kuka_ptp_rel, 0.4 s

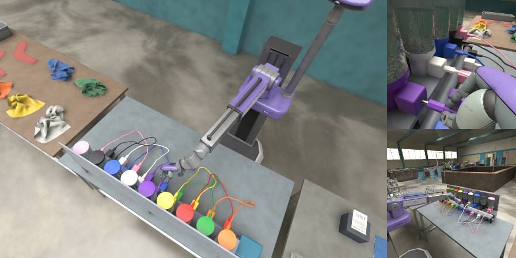R joints 7 83 239 -42 -52 109, 887 -194 153, 55 2 -84, 5 -100 1, 0, tips 16 39 122, 16 60 122, 7 34 80, -8 30 73, -17 31 65. Torso joints 704. Base. Camera 1198 125 1309, -50 -26 -83, -54 84 6

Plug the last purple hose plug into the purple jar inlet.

PTP_REL {A1 -0.18, A2 0.16, A3 7.1, A4 0.37, A5 -0.80, A6 -0.60}
SET_thumb({thumb_x 1.1, thumb_y 14.7, thumb_z -5.3})
SET_index({index_x 1.6, index_y -14.9, index_z -3.6})
SET_middle({middle_x 0.0, middle_y -0.4, middle_z -4.1})
SET_ring({ring_x 0.2, ring_y -0.9, ring_z -3.2})
SET_little({little_x 1.0, little_y -0.8, little_z -3.0})
